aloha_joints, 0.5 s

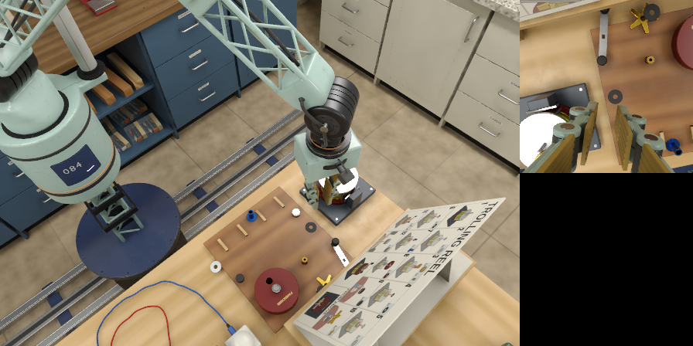R joints -29 47 88 1 45 50, 785 426 172, -1 1 -100, -36 -93 0, 26. Torso joints 234. Camera 1101 29 1056, -45 31 -83, 65 75 -7
[-0.509, 0.820, 1.541, 0.015, 0.786, 0.870, 0.14, 0.234]

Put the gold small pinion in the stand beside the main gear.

[-0.394, 0.883, 1.533, -0.001, 0.727, 0.511, 0.14, 0.234]
